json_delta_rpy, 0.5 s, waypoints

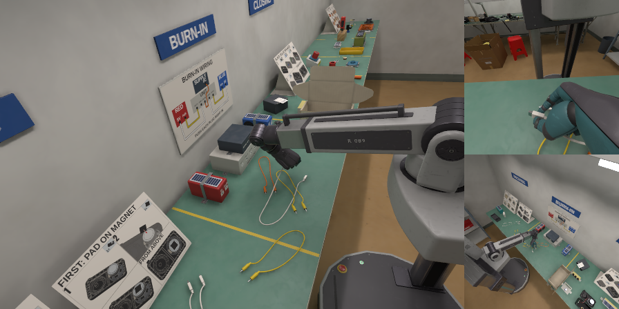R 437 -258 87, -11 -62 -78, -83 49 -27, 0, tips 17 42 121, 16 63 122, 7 33 71, -8 29 65, -17 31 57. Base. Camera 373 633 785, 29 -76 -58, -96 -25 -15

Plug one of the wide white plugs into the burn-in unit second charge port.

{"arm": {"position": {"x": 16.6, "y": -22.6, "z": -1.1}, "rotation": {"roll": -4.1, "pitch": -21.9, "yaw": -27.1}, "thumb": {"thumb_x": 1.1, "thumb_y": 11.5, "thumb_z": -5.1}, "index": {"index_x": 1.1, "index_y": -12.3, "index_z": -2.9}, "middle": {"middle_x": 0.1, "middle_y": 0.1, "middle_z": -1.0}, "ring": {"ring_x": -0.6, "ring_y": 0.4, "ring_z": -1.7}, "little": {"little_x": 1.0, "little_y": 0.0, "little_z": 0.0}}, "base": {"forward": 0.2, "left": -0.4, "turn_left": 0.0}}
